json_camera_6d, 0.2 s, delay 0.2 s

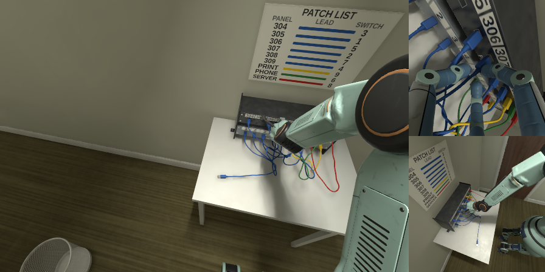R 323 -24 768, 26 -11 96, 88 -38 -28, 21, tips 0 -19 146, 14 8 145, -18 10 146. Base. Camera 758, 0 -62 -78
{"arm": {"position": [0.323, -0.024, 0.768], "rotation": [-0.396, -0.918, -0.002, 0.881, -0.379, -0.282], "gripper": 0.021, "thumb": [0.000, -0.019, 0.146], "index": [0.014, 0.008, 0.145], "middle": [-0.018, 0.010, 0.146]}, "base": [0.000, 0.000, 0.000]}

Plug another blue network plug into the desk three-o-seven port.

{"arm": {"position": [0.320, -0.026, 0.767], "rotation": [-0.395, -0.919, -0.001, 0.882, -0.379, -0.281], "gripper": 0.024, "thumb": [0.000, -0.020, 0.147], "index": [0.017, 0.010, 0.147], "middle": [-0.018, 0.010, 0.146]}, "base": [0.000, 0.000, 0.000]}
